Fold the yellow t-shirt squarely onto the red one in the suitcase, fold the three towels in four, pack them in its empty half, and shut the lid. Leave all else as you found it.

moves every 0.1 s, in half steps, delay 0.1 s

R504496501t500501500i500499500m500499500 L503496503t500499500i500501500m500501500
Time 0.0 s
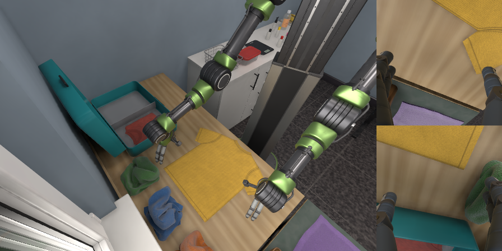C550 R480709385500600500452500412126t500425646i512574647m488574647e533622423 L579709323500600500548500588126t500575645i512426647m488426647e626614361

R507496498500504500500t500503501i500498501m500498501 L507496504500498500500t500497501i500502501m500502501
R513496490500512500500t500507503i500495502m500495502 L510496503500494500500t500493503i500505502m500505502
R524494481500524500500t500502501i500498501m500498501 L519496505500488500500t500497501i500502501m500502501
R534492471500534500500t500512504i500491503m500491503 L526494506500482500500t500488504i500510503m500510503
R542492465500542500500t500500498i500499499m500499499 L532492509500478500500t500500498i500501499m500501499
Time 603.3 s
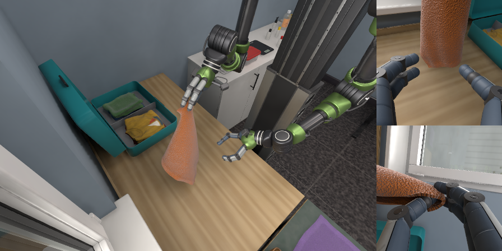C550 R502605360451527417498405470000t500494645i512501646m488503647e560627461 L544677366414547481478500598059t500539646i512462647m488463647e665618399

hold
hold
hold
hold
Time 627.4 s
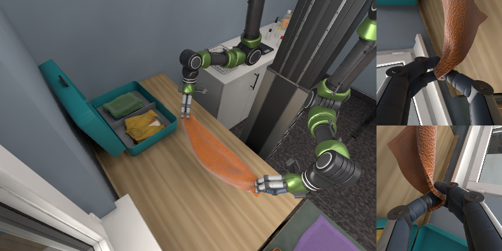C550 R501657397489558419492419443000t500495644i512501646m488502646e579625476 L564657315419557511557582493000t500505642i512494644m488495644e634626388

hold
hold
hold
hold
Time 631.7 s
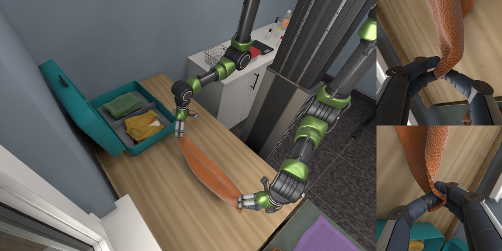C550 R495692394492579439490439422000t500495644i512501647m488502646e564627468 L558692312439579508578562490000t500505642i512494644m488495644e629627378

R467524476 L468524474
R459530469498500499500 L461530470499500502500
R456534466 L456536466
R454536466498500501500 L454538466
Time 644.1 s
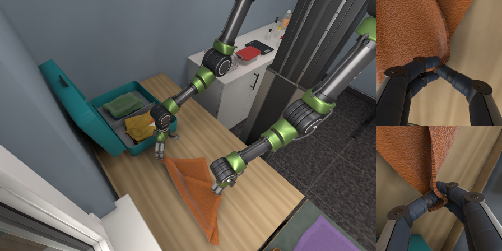C550 R471711377489579440485439422000t500495644i512501647m488502646e537621446 L542718337484598488579520557000t500504642i512493644m488495645e607624368

R510470509506510500500 L488446478494484515500
R510472509506510500500 L489448480494484515500
R508474509504508499500 L488454482494486513500
R508478509504506499500 L492460485495490511500
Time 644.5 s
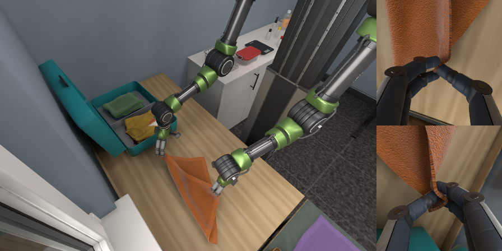C550 R473707378486581443481442421000t500495644i512501647m488502646e540622448 L540710334478596483572528563000t500504642i512493644m488495645e612625370

R507484506 L495474490
hold
hold
L500498500
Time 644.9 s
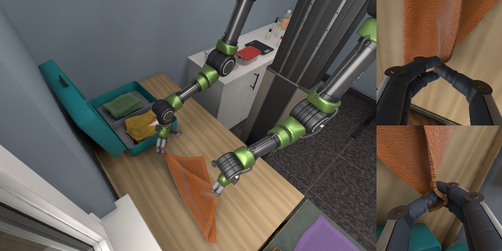C550 R473705379486582445480443421000t500495644i512501647m488502646e541623449 L539707332476595481570531564000t500504642i512493644m488495645e614625370

hold
hold
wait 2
R503492503499508498500 L502492501499498502500
R505486504499516496500 L502484499499494504500
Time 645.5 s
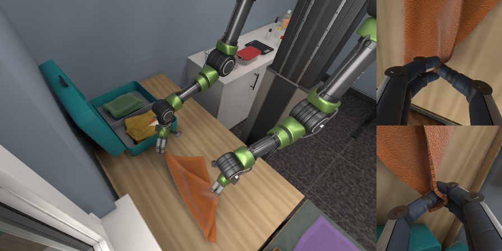C550 R473705379486582445479443421000t500495644i512501647m488502646e541623449 L538707332475595481570531564000t500504642i512493644m488495645e614625370

R509478507498530493500 L501474496498492508500
R510472507498538491500 L502468494499488512500
R512468508496546491500 L502464494498488514500
R512464510496548491500 L502462494498486514500
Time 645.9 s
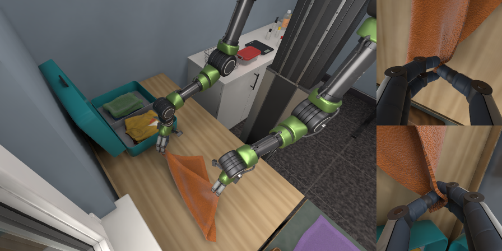C550 R474701380479582447463443427000t500495644i512502647m488502646e544624451 L538703331472594479565535568000t500504642i512493644m488495645e617626372

R514464510496548491500 L500462494496486513500
R514464510497548489500 L500462494496486513500
R512464508495548488500 L500462494496486513500
R512464508495550488500 L500460494498488514500
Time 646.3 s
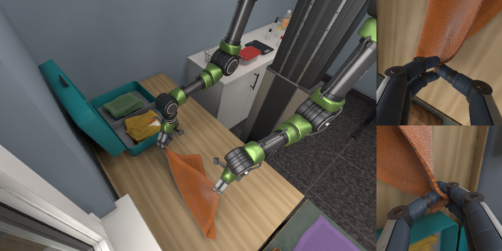C550 R476695381470583452442445441000t500495644i512502647m488502646e547625453 L538697330467591475557540572000t500504642i512493644m488495645e621626374

R512464508495550490500 L502460494498488514500
R512464508496550491500 L502460494498488514500
R512464508496548491500 L500460494498486514500
R512462510497548489500 L500460494498486514500
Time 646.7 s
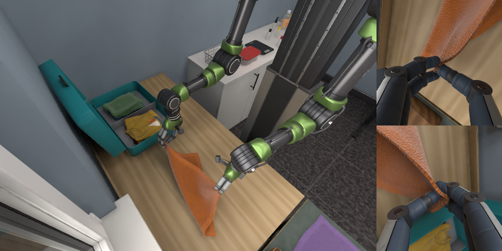C550 R477690382463583460425447460000t500495644i512502647m488502646e550625455 L538691329462588472548545575000t500504642i512493644m488495645e625627376

R512458510495546490500 L498456493496488513500
R512452510493540494500 L498450491496488513500
R516444511491528502500 L498444491492492514500
R515438513489516509500 L498436491489496518500
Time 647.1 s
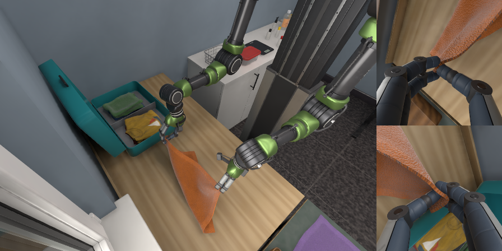C550 R479683384457584466416449480000t500495644i512503647m488502646e552626457 L537683327457584468540550577000t500504642i512493644m488495645e628627378

R517430513485506515500 L496430491486498519500
R517426513485502516500 L496424491486500519500
R517422513487500517500 L496422491487500517500
R515422513487500517500 L495422490487500517500
